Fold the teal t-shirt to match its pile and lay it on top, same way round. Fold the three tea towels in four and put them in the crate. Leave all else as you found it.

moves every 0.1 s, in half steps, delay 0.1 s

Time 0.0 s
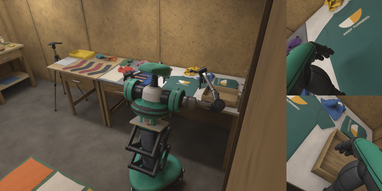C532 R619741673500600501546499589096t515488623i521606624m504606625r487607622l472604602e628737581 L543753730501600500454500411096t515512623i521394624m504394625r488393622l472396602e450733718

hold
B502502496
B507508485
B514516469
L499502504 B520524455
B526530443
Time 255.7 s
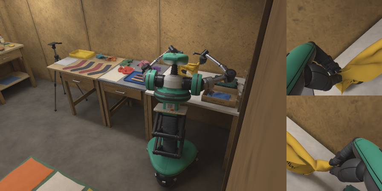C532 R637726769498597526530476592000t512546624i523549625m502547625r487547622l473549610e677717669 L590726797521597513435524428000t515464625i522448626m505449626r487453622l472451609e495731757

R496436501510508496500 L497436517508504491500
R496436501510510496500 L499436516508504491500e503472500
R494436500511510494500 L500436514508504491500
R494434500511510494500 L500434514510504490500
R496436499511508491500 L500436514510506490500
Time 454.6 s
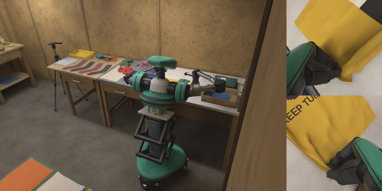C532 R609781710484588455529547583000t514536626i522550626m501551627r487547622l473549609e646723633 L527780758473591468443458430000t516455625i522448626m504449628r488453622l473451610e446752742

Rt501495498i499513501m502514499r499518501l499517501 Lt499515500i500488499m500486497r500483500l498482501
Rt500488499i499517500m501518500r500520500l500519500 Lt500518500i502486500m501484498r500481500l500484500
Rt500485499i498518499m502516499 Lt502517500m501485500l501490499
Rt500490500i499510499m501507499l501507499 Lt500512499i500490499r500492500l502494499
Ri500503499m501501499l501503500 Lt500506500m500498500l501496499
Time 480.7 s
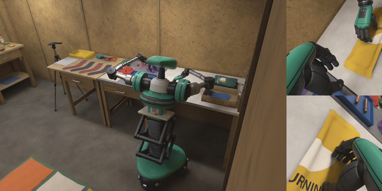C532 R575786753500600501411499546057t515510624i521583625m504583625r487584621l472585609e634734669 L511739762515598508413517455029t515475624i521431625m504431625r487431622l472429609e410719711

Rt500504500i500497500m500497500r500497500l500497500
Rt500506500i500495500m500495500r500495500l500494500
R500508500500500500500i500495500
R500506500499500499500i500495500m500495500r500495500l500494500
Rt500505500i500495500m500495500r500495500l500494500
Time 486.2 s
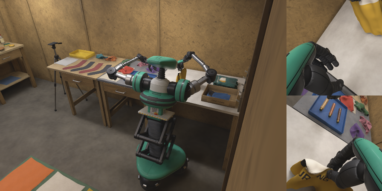C532 R581735750502600502421500561000t515536624i521550626m506548626r487547622l472549609e635713664 L511739762515598508413517455029t515475624i521431625m504431625r487431622l472429609e410719711

R540446474503524497500
R549452467503530497500
R555456464503534497500
R551466466501530499500
R538478473500522497500
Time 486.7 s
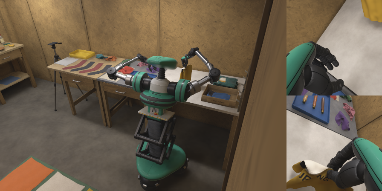C532 R593724742505600504439500579000t515536624i521550626m506548626r487547622l472549609e639708652 L511739762515598508413517455029t515475624i521431625m504431625r487431622l472429609e410719711

R521488487499512499500
R507496496
hold
hold
hold
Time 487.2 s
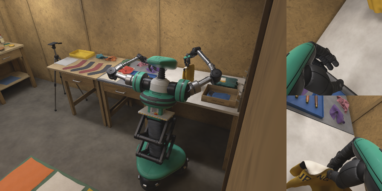C532 R596722741505600503443500582000t515536624i521550626m506548626r487547622l472549609e640708650 L511739762515598508413517455029t515475624i521431625m504431625r487431622l472429609e410719711

hold
hold
hold
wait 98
R511494491501508499500
R525488480501516499500
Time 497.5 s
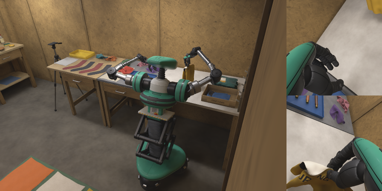C532 R596722741505600503443500582000t515536624i521550626m506549626r487547622l472549609e640707650 L511739762515598508413517455029t515475624i521431625m504431625r487431622l472429609e410719711

R544482467503524497500e510492453
R555478459503528497500
R559478455503528497500
R559480455500526497500
R562484455500520497500
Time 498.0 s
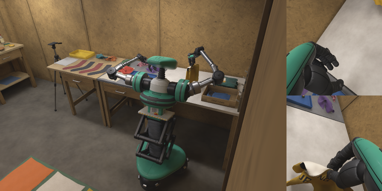C532 R608718732508600505463499593000t515536624i521550626m506549626r487547622l472549609e643708637 L511739762515598508413517455029t515475624i521431625m504431625r487431622l472429609e410719711

R564488456499512496500 L500500500
R565492457
R566494456497502497500e503508458
R566496456496500496500
R565496455496500496500
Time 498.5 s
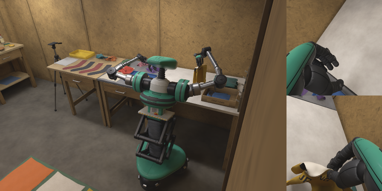C532 R625716721511599503470501595000t515536624i521550626m506549626r487547622l472549609e644710626 L511739762515598508413517455029t515475624i521431625m504431625r487431622l472429609e410719711

R564498456494500494500
R564498459496500493500
R558498462496496493500
R552500462496492493500
R548500463494486492500
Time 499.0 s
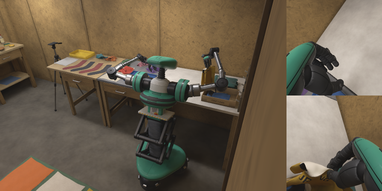C532 R641715710516599500468505595000t515536624i521550626m506549626r487547622l472549609e645714619 L511739762515598508413517455029t515475624i521431625m504431625r487431622l472429609e410719711

R545502463493478490500
R541502465491470489500
R540502466493464487500
R540502466493462487500
R541504465491462489500
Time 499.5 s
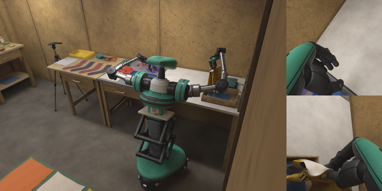C532 R653716701525597499448514584000t515536624i521550626m506549626r487547622l472549609e645715618 L511739762515598508413517455029t515475624i521431625m504431625r487431622l472429609e410719711

R542506466493464490500e499494499
R545506466493468490500
R548506463493472490500
R551510463493476493500
R554516463493480493500
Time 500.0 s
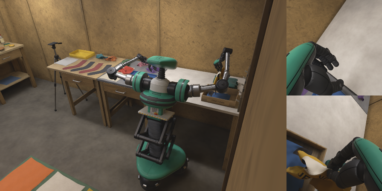C532 R664717692533594502428524565000t515536624i521551626m506549626r487547622l472549609e645715617 L511739762515598508413517455029t515475624i521431625m504431625r487431622l472429609e410719711

R558522462494482494500
R559526460496482493500
R561530459496482493500
R562536460493484493500
R561538462494486494500
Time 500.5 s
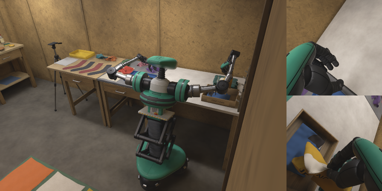C532 R680724682537593503419531551000t516536624i521551626m506549626r487547622l472549609e645717616 L511739762515598508413517455029t515475624i521431625m504431625r487431622l472429609e410719711

R551534469496488496500
R537524474497492497500
R520512486
hold
hold
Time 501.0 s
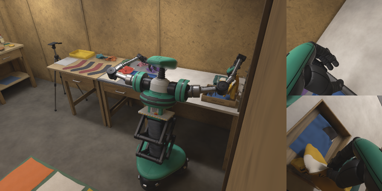C532 R690730676539592504416533544000t516537624i521551626m506549626r487547622l472549609e645718616 L511739762515598508413517455029t515475624i521431625m504431625r487431622l472429609e410719711

hold
hold
hold
hold
hold
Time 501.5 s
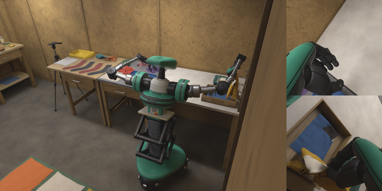C532 R690730676539592503417534544000t516537624i521551626m506549626r487547622l472549609e645718616 L511739762515598508413517455029t515475624i521431625m504431625r487431622l472429609e410719711

hold
hold
hold
hold
hold
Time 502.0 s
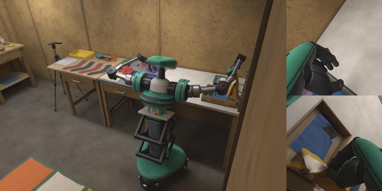C532 R690730676539592503417534544000t516537624i521551626m506549626r487547622l472549609e645718616 L511739762515598508413517455029t515475624i521431625m504431625r487431622l472429609e410719711

hold
R506512497500500497500
R510524493499498496500
R507536493497500497500
R496538499497500500500
R477538509496502504500
R462534516494502509500
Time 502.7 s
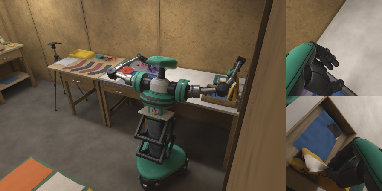C532 R690738676540592502417536543000t516537624i521551626m506549626r487547622l472549609e645721612 L511739762515598508413517455029t515475624i521431625m504431625r487431622l472429609e410719711

R455530520496504510500
R455528520496504510500
R456530521496502510500
R459532521496502510500
R460534520499502510500
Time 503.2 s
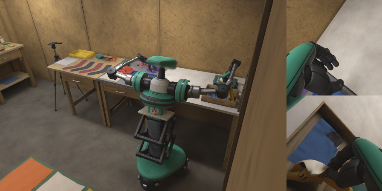C532 R679746681533594496415531543000t516537624i521551626m506549626r487547622l472549609e644723611 L511739762515598508413517455029t515475624i521431625m504431625r487431622l472429609e410719711

R463538517499502510500
R466540517499502510500
R468540518499502510500
R466540520500502511500
R465540518500500511500
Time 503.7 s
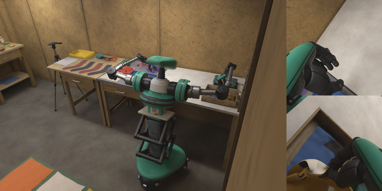C532 R670756685525597494414525545000t516537624i521551626m506549626r487547622l472549609e644725610 L511739762515598508413517455029t515475624i521431625m504431625r487431622l472429609e410719711

R465540518501500513500e501502496
R466538520501500513500e501498499
R468536521503502514500
R468538521504500516500
R466538520506500517500
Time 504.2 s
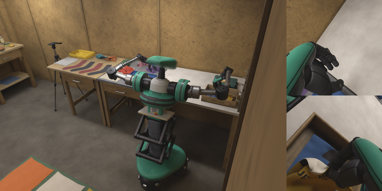C532 R660766690514599495412515545000t516537624i521551626m506549626r487547622l472549609e644726610 L511739762515598508413517455029t515475624i521431625m504431625r487431622l472429609e410719711

R466536520507500518500
R465534518510502521500
R465532518513502524500
R470526516513502521500
R479518513510500516500
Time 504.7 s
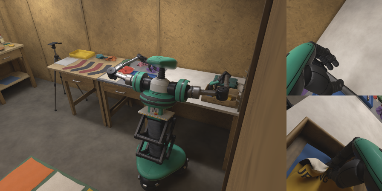C532 R651775696496600502411495546000t516537624i521551626m506549626r487547622l472549609e645728610 L511739762515598508413517455029t515475624i521431625m504431625r487431622l472429609e410719711

R489508506506500508500
R496502501
R499500499501500501500
hold
R500498500
